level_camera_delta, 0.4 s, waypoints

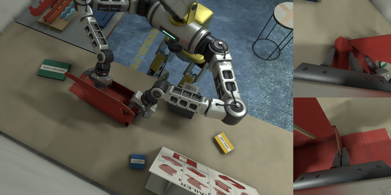R -265 971 487, -32 79 -52, -85 0 53, 3. L -78 924 364, -58 80 -17, -76 -45 47, 43. Base. Camera 990, -1 90 43, 100 1 0

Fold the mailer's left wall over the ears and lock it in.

R500516502501500500498 L493526508471495481493 B500500500
